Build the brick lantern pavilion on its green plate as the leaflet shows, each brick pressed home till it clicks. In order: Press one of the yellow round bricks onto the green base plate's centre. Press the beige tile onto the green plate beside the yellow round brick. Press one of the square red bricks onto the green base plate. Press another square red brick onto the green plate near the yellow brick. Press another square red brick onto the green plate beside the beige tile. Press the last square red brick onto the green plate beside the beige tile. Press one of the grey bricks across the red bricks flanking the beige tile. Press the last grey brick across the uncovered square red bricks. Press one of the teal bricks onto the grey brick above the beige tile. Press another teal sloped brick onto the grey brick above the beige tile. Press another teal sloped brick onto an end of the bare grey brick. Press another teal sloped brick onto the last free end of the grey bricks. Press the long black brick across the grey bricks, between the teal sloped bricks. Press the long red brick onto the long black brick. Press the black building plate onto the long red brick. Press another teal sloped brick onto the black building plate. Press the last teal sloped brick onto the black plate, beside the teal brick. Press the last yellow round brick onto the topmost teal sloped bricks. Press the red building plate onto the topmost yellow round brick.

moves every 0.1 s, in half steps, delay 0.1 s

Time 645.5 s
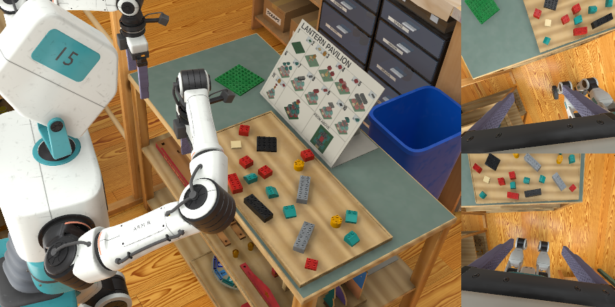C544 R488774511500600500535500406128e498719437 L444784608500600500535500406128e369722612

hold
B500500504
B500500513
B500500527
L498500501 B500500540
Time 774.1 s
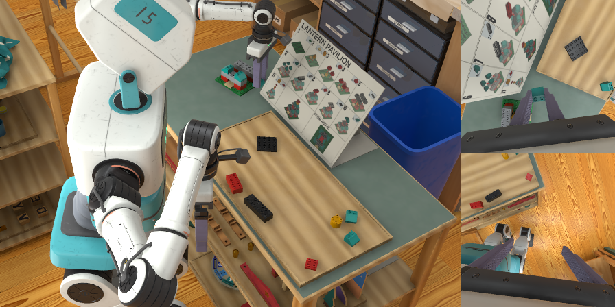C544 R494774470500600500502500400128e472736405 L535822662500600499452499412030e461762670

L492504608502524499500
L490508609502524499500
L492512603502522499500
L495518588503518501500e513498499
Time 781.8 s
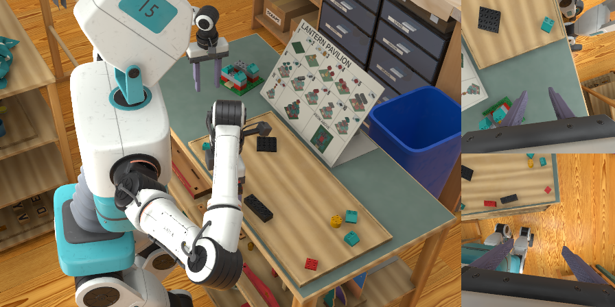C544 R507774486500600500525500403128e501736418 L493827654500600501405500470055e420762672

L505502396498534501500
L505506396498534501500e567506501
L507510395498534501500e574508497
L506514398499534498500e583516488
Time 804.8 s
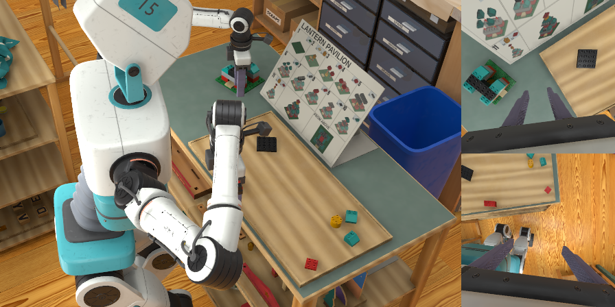C544 R507774486500600500525500403128e501736417 L519827652501600500508500400048e446767671

L496500415500536500500
L496500415498536501500
L496500415498536501504e537500488
L496500415498536501500
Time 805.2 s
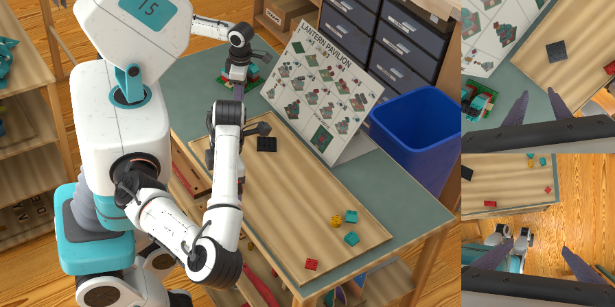C544 R507774486500600500525500403128e501736417 L518827633501600500480501402051e452769669

L496500415498536501500
L496500415500536500500
L496500415500534500500
L497500414500534500500
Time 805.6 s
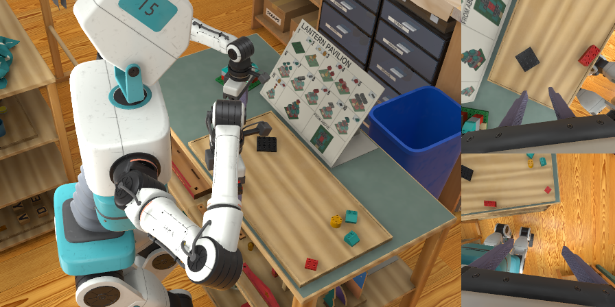C544 R507774486500600500525500403128e501736417 L517827614501600500454501411055e462770665

L497500414498536501500
L496502415498536501500
L496504415500536500500
L496506415500536500500
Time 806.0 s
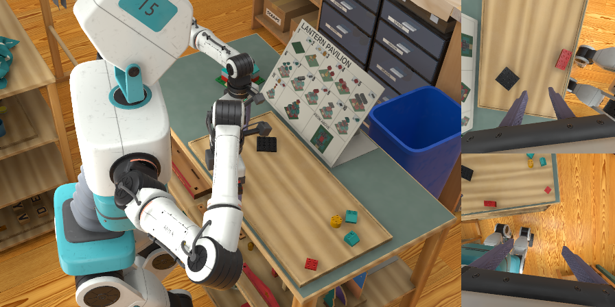C544 R507774486500600500525500403128e501736417 L516827595500600500432500427055e475772657

L496510415498536501500e551502453
L497516417497536499500
L497524421499536498500
L497536437500532500500
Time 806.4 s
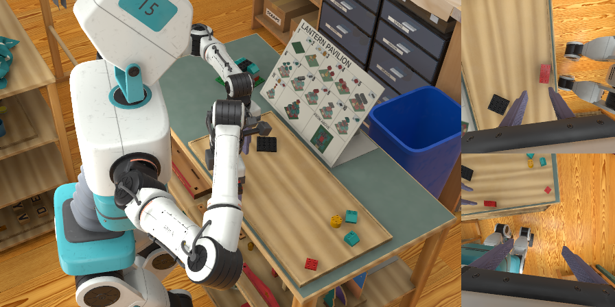C544 R507774486500600500525500403128e501736417 L515829577500600500414500449055e487773646

L499544457500528500500
L499536478
L501524493497504499500
L500516500
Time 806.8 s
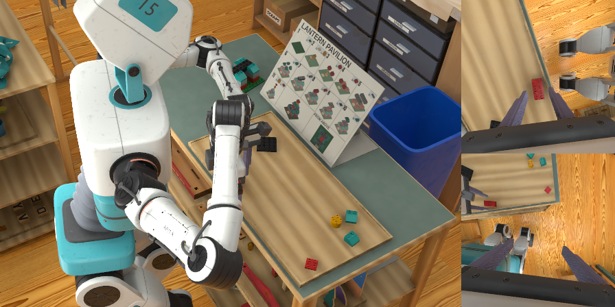C544 R507774486500600500525500403128e501736417 L515837567500600501406500466055e492777637

L501510502500500500500
L500504500
hold
L500500500
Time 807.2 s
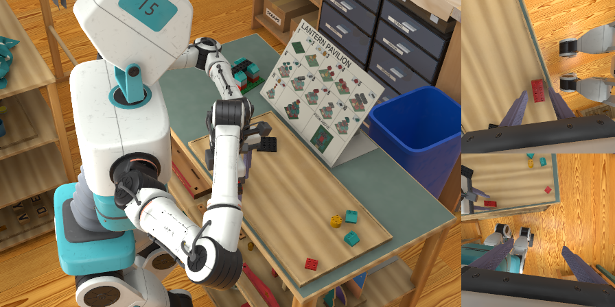C544 R507774486500600500525500403128e501736417 L515840566500600500406500467055e492778638

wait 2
L500514500500500500490
L500528500
L498528501
L498520501500502500492
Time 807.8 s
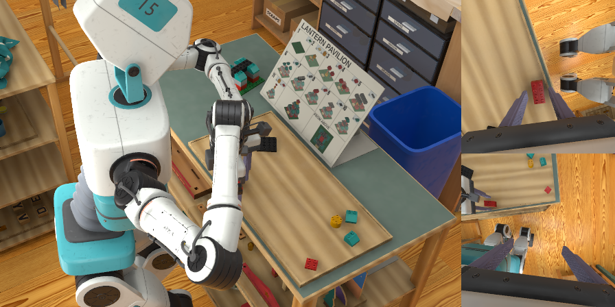C544 R507774486500600500525500403128e501736417 L515843566500600500406500467047e491780638

L500512500
L500508500
hold
hold
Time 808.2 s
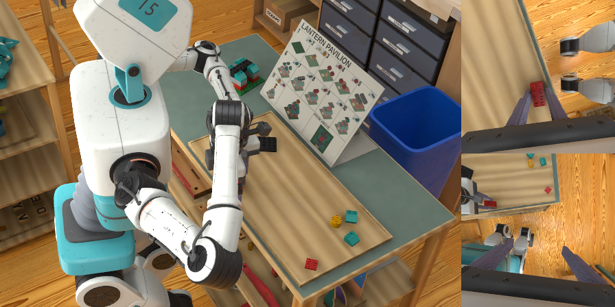C544 R507774486500600500525500403128e501736417 L515846567500600500405500468039e491782638

L500500500500500500461
hold
hold
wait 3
L500488500
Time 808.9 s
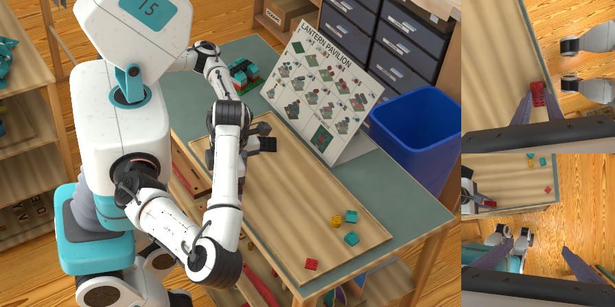C544 R507774486500600500525500403128e501736417 L515846567500600500405500468030e491782638

L500472500500498500500
L500448504500490500500
L501428511500482500500
L502426531500472500500
